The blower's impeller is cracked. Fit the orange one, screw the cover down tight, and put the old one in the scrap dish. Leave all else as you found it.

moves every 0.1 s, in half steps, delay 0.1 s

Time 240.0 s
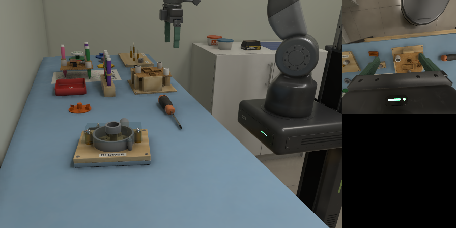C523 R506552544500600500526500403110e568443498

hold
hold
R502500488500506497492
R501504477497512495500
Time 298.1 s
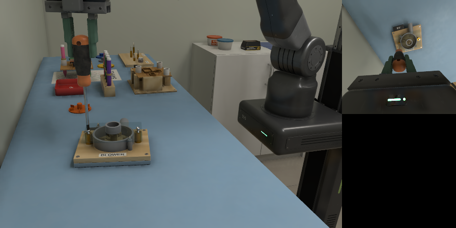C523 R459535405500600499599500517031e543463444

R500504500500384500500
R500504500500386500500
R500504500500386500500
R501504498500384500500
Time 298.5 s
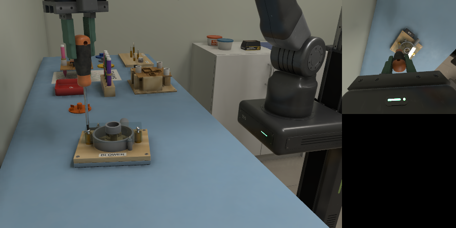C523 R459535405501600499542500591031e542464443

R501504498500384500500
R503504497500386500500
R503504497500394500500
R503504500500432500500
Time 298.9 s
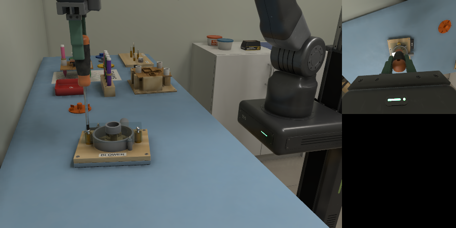C523 R459535404501600501466500594031e542464443

R502506501500474500500
hold
hold
R502496501
R502488501500506500500
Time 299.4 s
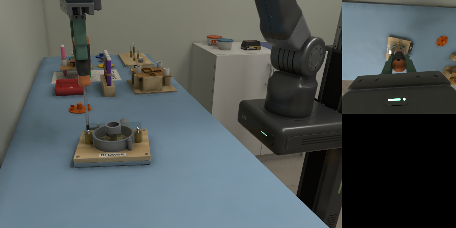C523 R459535404501600501461500592031e542464442

R502486504500546500500
R503492505500590500500
R502496504500608500500
R502498504500612500500
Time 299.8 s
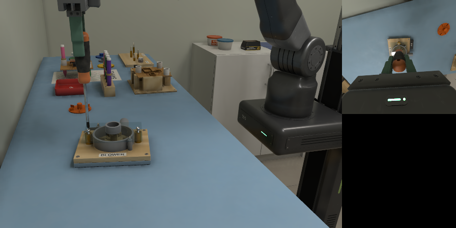C523 R459533404501600500516500599031e542464443

R503498505500612500500
R503498505500612500500
R505496504500614500500
R505498504500614500500
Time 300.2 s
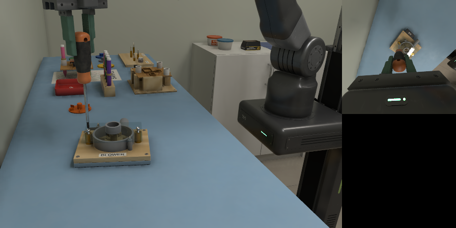C523 R459533405501600499579500561031e543463444

R506498502500612500500
R506498502500612500500
R504498501500612500500
R504498501500612500500
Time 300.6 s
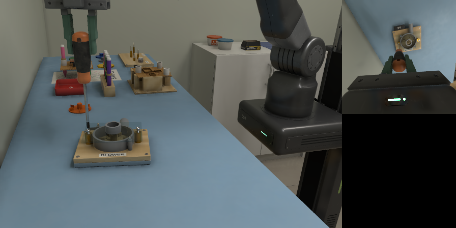C523 R460533405500600499598500481031e544462444

R504498501500612500500
R506498499500614500500
R504498498500614500500
R501498498500612500500
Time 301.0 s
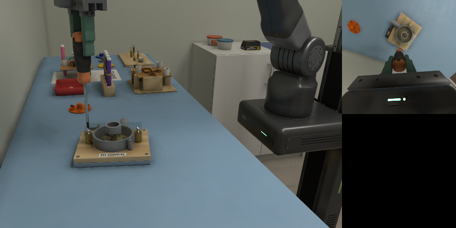C523 R461533405499600500540500408031e544462444

R501498498500612500500
R501498498500612500500
R501498498500612500500
R500498500499614502500
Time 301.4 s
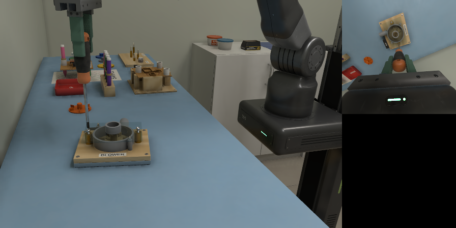C523 R460533404499600501467500406031e544462443

R500498500499614502500
R500498500500604500500
R499508502500564500500
R500514503499516502500
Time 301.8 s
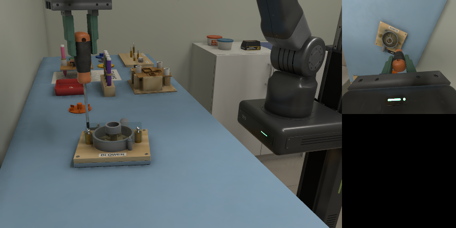C523 R460534403500600501409500459031e543463442

R503510503499456502500
R505504504500410500500
R503504503501390498500
R502504504501386498500
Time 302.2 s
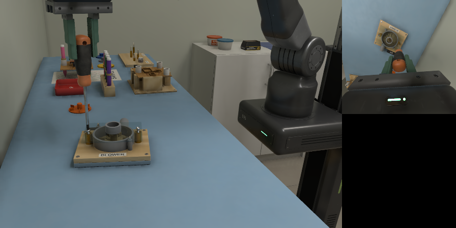C523 R460535404499600501443500418031e544462443

R503504505500386500500
R503504505500384500500
R501504506500384500500
R501504506500386500500
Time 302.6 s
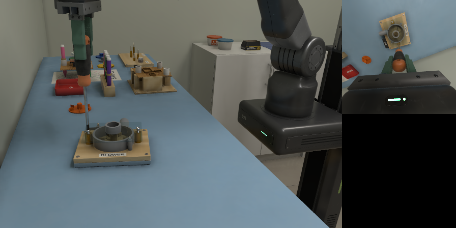C523 R461535404499600500514500401031e544462444

R501504506500386500500
R500504503500384500500
R500504503500384500500
R500504503500386500500
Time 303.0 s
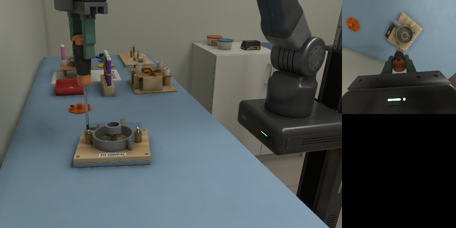C523 R460535405500600499589500455031e544462444

R499504502500386500500
R499504502500384500500
R499504502500384500500
R500504500500386500500
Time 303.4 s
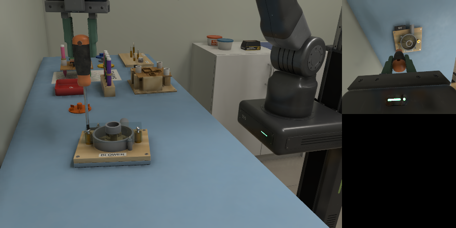C523 R459535405500600499596500528031e543463444

R498504499500386500500
R500504497500384500500
R501504498500384500500
R501504498500386500500
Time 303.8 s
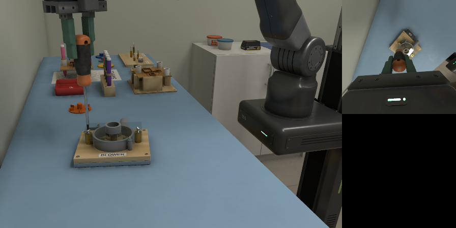C523 R459535405501600500542500591031e542464443

R501504498500386500500
R503504497500392500500
R503504500500432500500
hold
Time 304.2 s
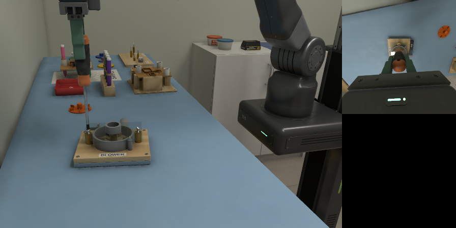C523 R459535404501600501463499593031e542464442

R502506501498494499500
hold
hold
R503496503
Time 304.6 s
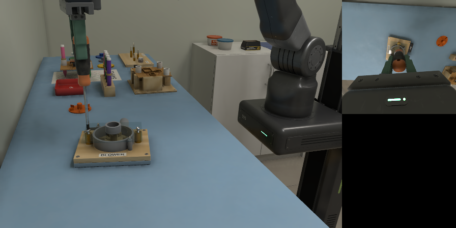C523 R459535404501600501461500592031e542464442

R503488503500508500500
R503486503500548500500
R502492504500588500500
R501496506500608500500
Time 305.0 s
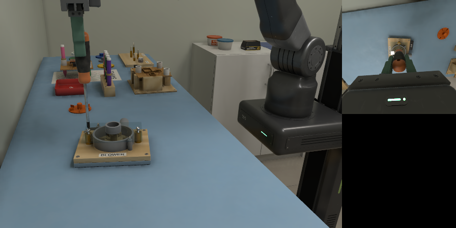C523 R459533405502600500505500600031e542464443

R502498504500612500500
R505498504502612501500
R503498505502612501500
R505496504500612500500
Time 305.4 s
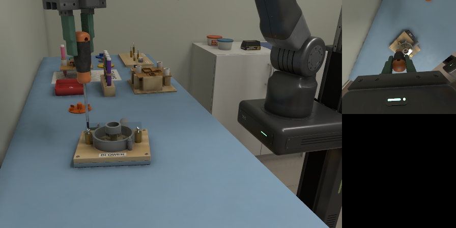C523 R459533405501600500572500570031e542463443

R505498504500614500500
R505498504500614500500
R506498502500612500500
R504498501500612500500
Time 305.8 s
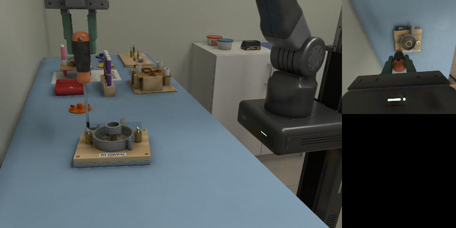C523 R460533405500600499600500491031e543462444

R506498499500612500500
R506498499500612500500
R504498501500612500500
R503498500500614500500
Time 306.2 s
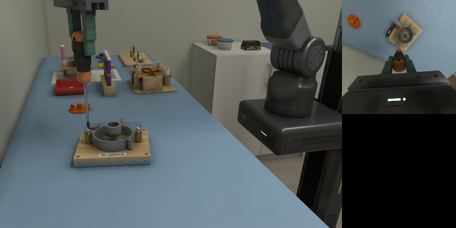C523 R460533405500600500550500413031e544462444

R503498500500614500500
R501498498500612500500
R501498498499612502500
R501498498499612502500
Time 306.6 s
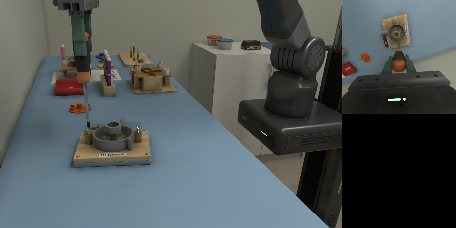C523 R460533404499600500477500403031e544462444

R500498500500612500500
R498498499500614500500
R500500500500606500500
R502506501500564500500
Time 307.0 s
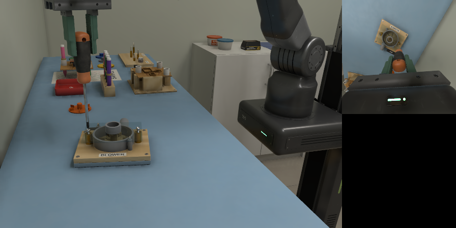C523 R460533404500600501412500452031e544463443

R500514503500514500500
R500510503499456502500
R505504504500410500500
R505504504500390500500
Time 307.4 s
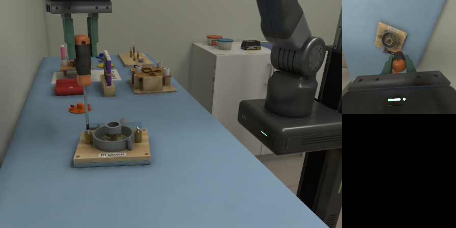C523 R460535404499600501427500432031e544463443

R503504505500386500500
R502504504500386500500
R502504504500386500500
R502504504500386500500
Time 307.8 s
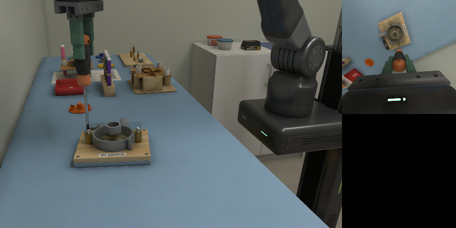C523 R461535405499600500514500401031e544462444

R501504506500384500500
R499504504500384500500
R499504504500386500500
R500504503500386500500
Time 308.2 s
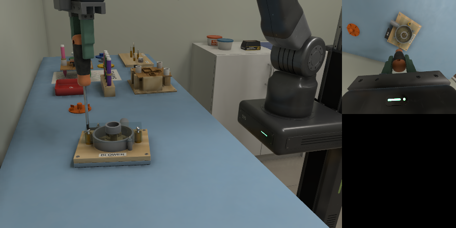C523 R460535405500600499584500445031e544462444

R500504503500384500500
R499504502500384500500
R499504502500386500500
R500504500500386500500
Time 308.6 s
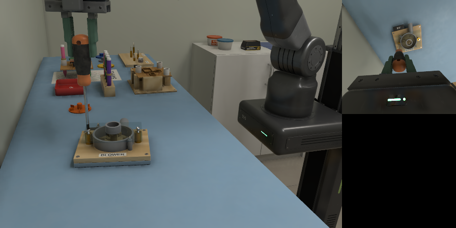C523 R459535405500600499598500517031e543463444

R500504500500384500500
R500504500500384500500
R500504500500386500500
R501504498500386500500
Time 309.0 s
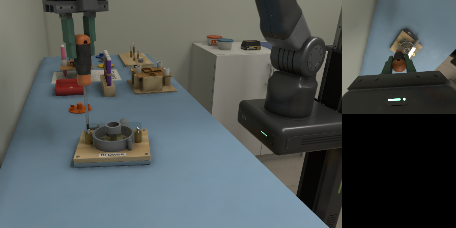C523 R459535405501600499551500586031e542463443

R501504498500384500500
R503504497500384500500
R503504497500394500500
R503504500500434500500
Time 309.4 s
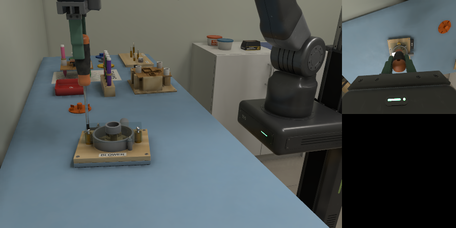C523 R459535404501600501466500594031e542464443

R502504501500474500500
hold
hold
R502496501
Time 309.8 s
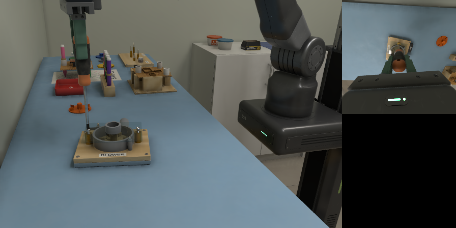C523 R459535404501600501461500592031e542464443

R502488501500508500500
R502486504500548500500
R503492505500590500500
R502496504500608500500
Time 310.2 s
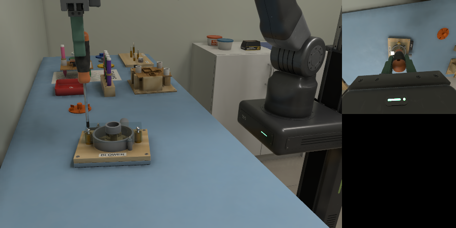C523 R459533404501600500495500600031e542464443

R502498504500612500500
R503498505500612500500
R503498505500612500500
R505498504500612500500
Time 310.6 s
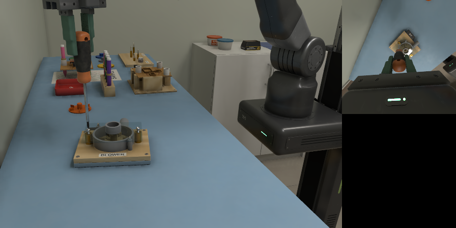C523 R459533405501600499572500569031e542463444

R505498504500612500500
R505496504500612500500
R506496502500612500500
R504498501500612500500
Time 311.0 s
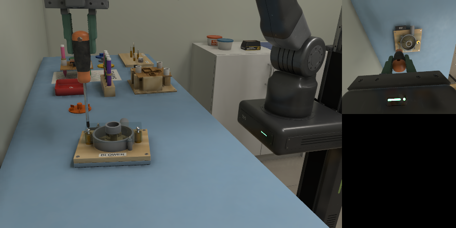C523 R460533405500600499600500491031e543462444

R504498501500614500500
R506500499500614500500
R506498499500612500500
R503498500500612500500
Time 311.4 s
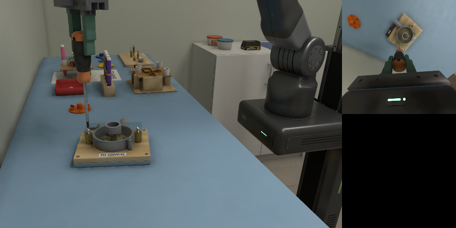C523 R460533405499600499559500419031e544462444

R503498500500612500500
R501498498500612500500
R501498498500614500500
R501498498500614500500
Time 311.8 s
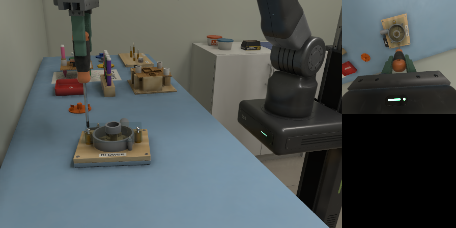C523 R460533404499600500477500403031e544462443

R500498500499612502500
R500498500499612502500
R500498500500606500500
R500508500500566500500
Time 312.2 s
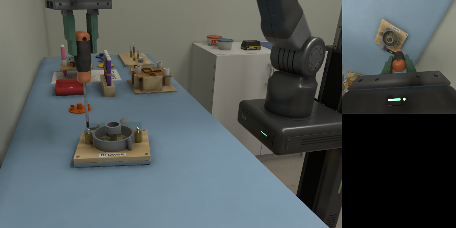C523 R460533404500600501412500452031e544463443

R500514500500514500500
R503510503500456500500
R505506504500410500500
R503506505500390500500
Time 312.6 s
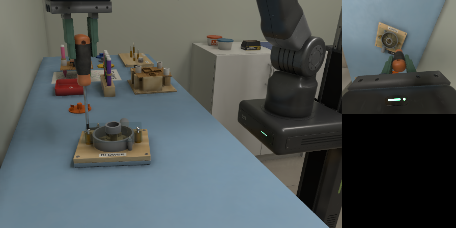C523 R460535404499600501434500425031e544463443

R503506505500386500500
R502506504500384500500
R502506504500384500500
R501506506500386500500
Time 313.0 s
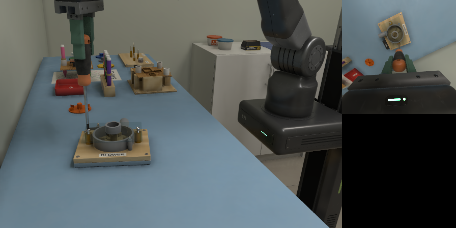C523 R461535404499600500503500400031e544462444

R501506506500386500500
R499506504500384500500
R499506504500384500500
R500506503500386500500
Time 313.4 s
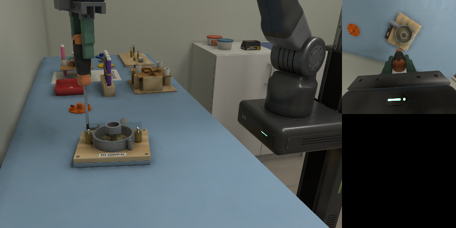C523 R460534405499600499578500437031e544462444

R499506502500386500500
R499506502500384500500
R499506502500384500500
R500506500500386500500
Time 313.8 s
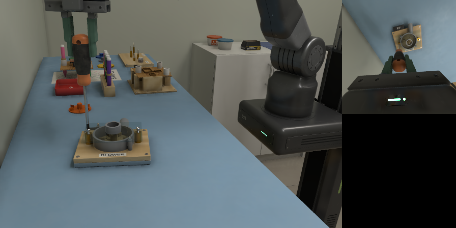C523 R459534405500600499596500528031e543463444

R500506500500386500500
R500506500500384500500
R501506498500384500500
R501506498500386500500
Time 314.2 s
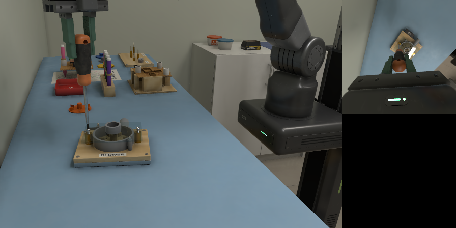C523 R459534405501600500542500591031e542463443

R501506498500386500500
R501506498500384500500
R503506497500392500500
R503506500500432500500
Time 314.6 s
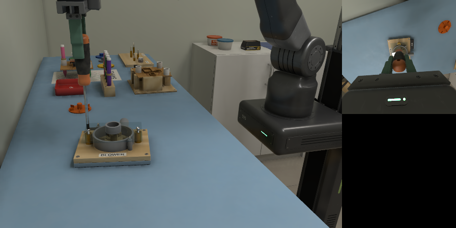C523 R459534404501600500465500594031e542464443

hold
hold
R502506501500498500500
hold
R502504501
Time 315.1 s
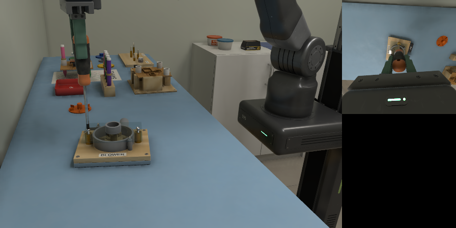C523 R459534404501600500461500592031e542464443

R503496503
R503488503500506500500
R503486503500542500500
R502492504500582500500
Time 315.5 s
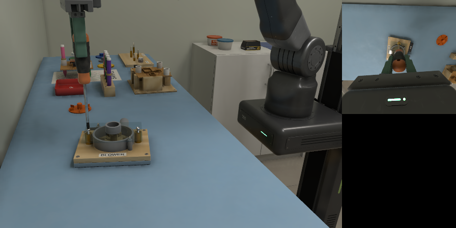C523 R459533404501600500474500597031e542464443

R501496506500600500500
R502498504500602500500
R505498504500602500500
R505498504500604500500
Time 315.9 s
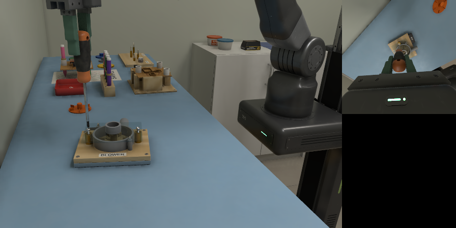C523 R459533405501600499548500588031e542463443

R503498505500604500500
R503498505500602500500
R505498504500602500500
R504496501500604500500
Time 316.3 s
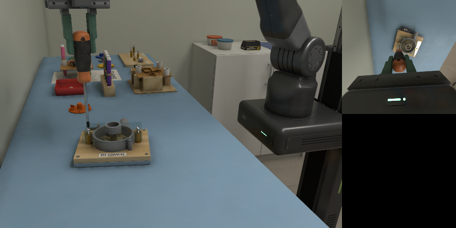C523 R459533405500600499596500528031e543462444

R504498501500604500500
R504498501500604500500
R504498501500602500500
R504498501500602500500
